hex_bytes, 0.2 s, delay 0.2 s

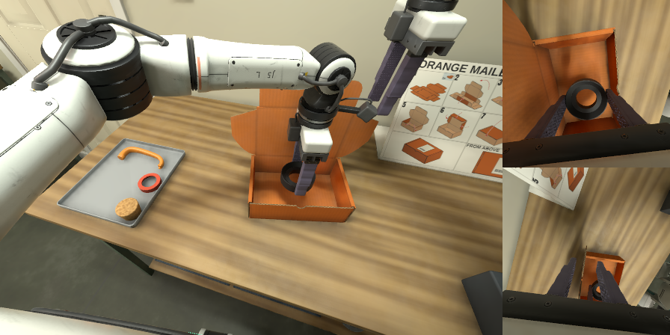R 278 243 402, 0 100 0, -5 0 -100, 44. L 118 399 324, -1 100 0, -5 0 -100, 83. Base. Head 9 49. Camera 1296, 0 75 66, 100 0 0

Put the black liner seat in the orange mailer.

800800800800800800A7D806803958800800800652800800800800800
